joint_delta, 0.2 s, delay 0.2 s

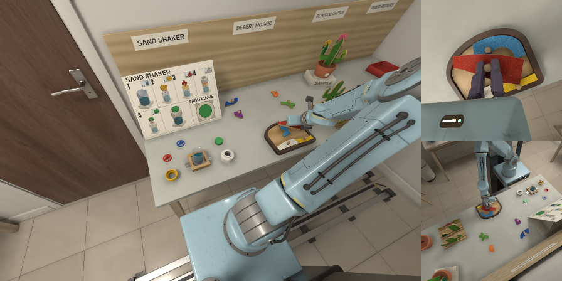R joints 88 37 33 119 -124 -7 -98, 367 -427 80, 55 -18 -82, -31 -95 1, 12. Torso joints 469. Base. Camera 10 157 649, 57 -22 -79, -37 -93 0

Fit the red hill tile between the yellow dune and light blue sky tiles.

R547533483442442313458497 B500500500
